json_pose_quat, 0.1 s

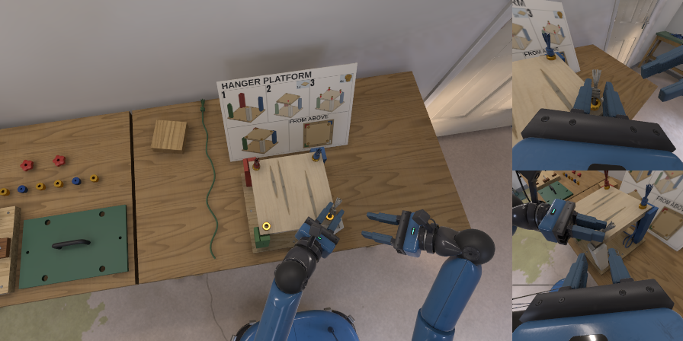R 482 -171 1090, 41 72 -56, 87 -50 0, 40. L 539 -96 1057, 67 -68 -30, -72 -70 0, 24. Base. Camera 378 134 1940, 33 -4 -94, -15 -99 -1
{"right": {"position": [0.482, -0.171, 1.090], "rotation": [0.233, -0.765, -0.443, -0.406], "gripper": 0.040}, "left": {"position": [0.539, -0.096, 1.057], "rotation": [0.229, 0.743, -0.313, 0.545], "gripper": 0.024}, "base": [0.000, 0.000, 0.000]}

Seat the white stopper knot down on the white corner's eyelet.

{"right": {"position": [0.483, -0.171, 1.089]}, "left": {"position": [0.541, -0.098, 1.056], "rotation": [0.200, 0.791, -0.342, 0.467]}}
